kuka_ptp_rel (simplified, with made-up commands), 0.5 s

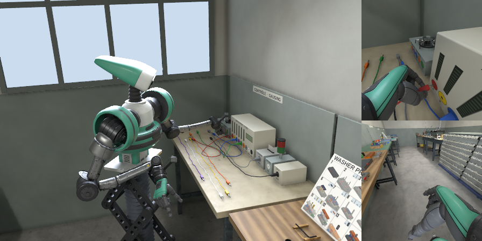R joints -29 18 -36 140 -56 -100 129, 277 -196 91, 60 0 -80, -1 -100 -1, 72, tips 15 -12 123, 15 106 124, 6 43 74, -10 40 66, -22 39 60. L joints -9 38 45 71 1 -53 96, 270 824 58, 51 29 -81, 49 -87 0, 2, tips 15 -35 124, 16 -58 125, 6 -45 62, -10 -43 55, -22 -41 51. Torso joints 362. Base. Camera 753 -1244 850, -36 88 -30, 93 37 -5

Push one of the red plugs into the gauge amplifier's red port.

R: PTP_REL {A1 0.21, A2 -0.18, A3 -0.13, A4 -0.16, A5 -0.11, A6 -0.12, A7 -0.13}
R: GRIP(71.5)
L: PTP_REL {A1 1.62, A2 0.91, A3 -0.90, A4 -2.25, A5 -0.20, A6 0.66, A7 -0.09}
L: GRIP(0.0)
L: SET_thumb({thumb_x 0.8, thumb_y -0.3, thumb_z 0.8})
L: SET_index({index_x 0.3, index_y -0.2, index_z 0.9})
SET_base({forward -0.1, left 0.0, turn_left 0.05})
